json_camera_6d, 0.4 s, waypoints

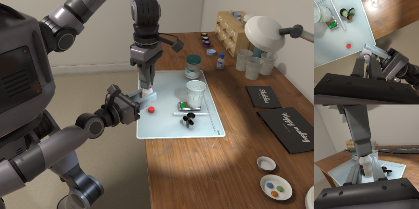R -27 -31 803, 73 -42 54, 69 45 -57, 29. L -29 -66 774, -1 80 60, -50 52 -69, 17. Camera 606, 0 -80 -60
{"right": {"position": [-0.027, -0.031, 0.803], "rotation": [0.005, -0.788, -0.615, 0.685, 0.451, -0.572], "gripper": 0.029}, "left": {"position": [-0.029, -0.066, 0.774], "rotation": [0.868, 0.303, -0.393, -0.497, 0.521, -0.694], "gripper": 0.017}}

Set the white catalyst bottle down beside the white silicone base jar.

{"right": {"position": [-0.027, -0.031, 0.803], "rotation": [0.004, -0.790, -0.613, 0.685, 0.448, -0.574], "gripper": 0.047}, "left": {"position": [-0.029, -0.066, 0.774], "rotation": [0.868, 0.303, -0.394, -0.497, 0.521, -0.694], "gripper": 0.012}}
